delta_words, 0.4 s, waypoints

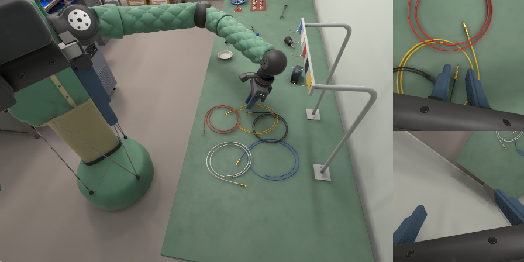R -162 169 127, 0 100 0, 79 0 61, 110. L 144 705 672, -34 94 1, 8 2 100, 24. Camera 764, -8 79 61, 99 11 0

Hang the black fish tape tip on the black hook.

R left 1 up 1 away 1 L right 3 down 1 near 1 tipaway 1 cw 1
